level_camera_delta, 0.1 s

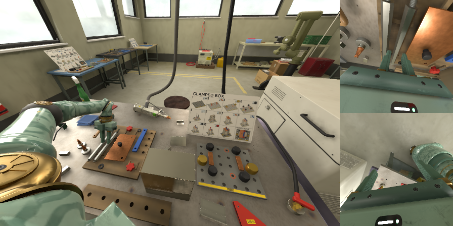R 505 355 -192, -1 100 -1, -85 -1 -53, 110. L -382 538 438, -9 88 -47, 98 0 -19, 28. Base. Head 33 37. Camera 607, 0 60 80, 100 0 0

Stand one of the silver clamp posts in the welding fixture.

R500500500 L500519499489500502500 B500500500
